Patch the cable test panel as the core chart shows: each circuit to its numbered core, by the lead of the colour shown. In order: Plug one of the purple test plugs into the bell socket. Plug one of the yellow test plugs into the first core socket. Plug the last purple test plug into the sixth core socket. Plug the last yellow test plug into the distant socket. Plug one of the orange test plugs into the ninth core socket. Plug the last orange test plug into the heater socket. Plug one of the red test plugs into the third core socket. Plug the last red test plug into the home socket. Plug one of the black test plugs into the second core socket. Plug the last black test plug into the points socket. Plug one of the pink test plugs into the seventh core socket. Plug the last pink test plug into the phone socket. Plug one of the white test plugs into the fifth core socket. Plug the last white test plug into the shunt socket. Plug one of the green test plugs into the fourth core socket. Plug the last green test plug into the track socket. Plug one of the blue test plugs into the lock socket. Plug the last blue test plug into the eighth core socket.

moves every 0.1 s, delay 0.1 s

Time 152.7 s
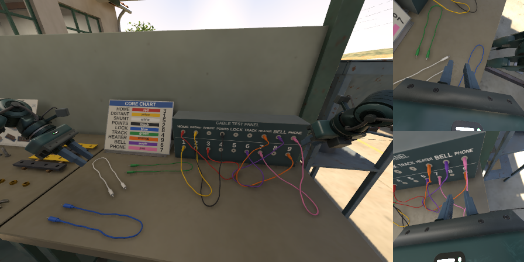C526 R595564352503577564600499496026e627526250 L409575341563577501502499400025e371537266

R473500459497494500500 L498508498500529499500
R479500469497495500500 L498507498500524499500
R486500479 L499506499500518500500
R493500489 L500503499500510500500
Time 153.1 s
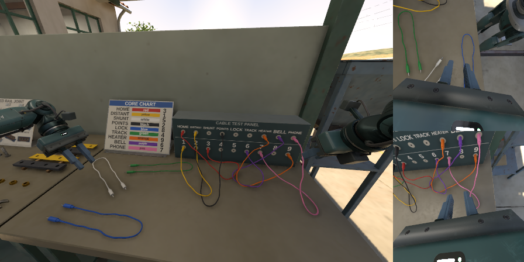C526 R584564335498579562600499505026e630529241 L408578340559576474461499408025e379534279

R497500496499499501500 L500501500500504500500
hold
hold
B500501499
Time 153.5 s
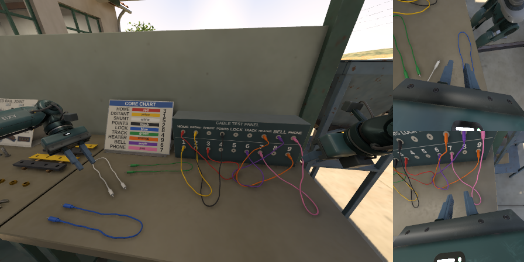C526 R582564332497579561600500506026e631529240 L408579340557576469453499412025e381534282

B500504490
B499509473
B498515455
B498519442
